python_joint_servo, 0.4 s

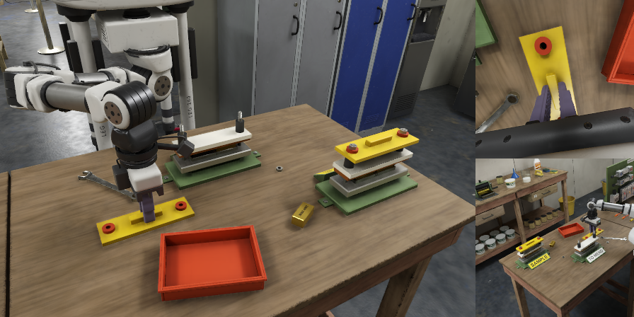R joints 67 104 -80 95 -75 98 -60, 732 -160 882, 0 0 -100, 100 0 0, 14. Torso joints 471. Base. Camera 1266 -254 1343, -74 40 -55, 47 88 1
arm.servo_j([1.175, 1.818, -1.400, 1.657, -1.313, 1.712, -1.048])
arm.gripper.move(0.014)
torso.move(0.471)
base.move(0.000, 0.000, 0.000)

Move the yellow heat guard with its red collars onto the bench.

arm.servo_j([1.175, 1.817, -1.401, 1.659, -1.314, 1.711, -1.047])
arm.gripper.move(0.054)
